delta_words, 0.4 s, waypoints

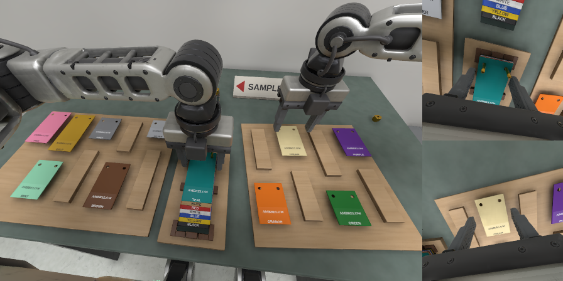R 197 322 300, 0 100 0, 100 0 -2, 66. L -19 335 206, 0 100 0, 99 0 -11, 64. Base. Head 6 52. Camera 374, 0 78 62, 100 0 0

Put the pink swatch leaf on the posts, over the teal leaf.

R right 0 L left 8 up 29 away 3 B500500500
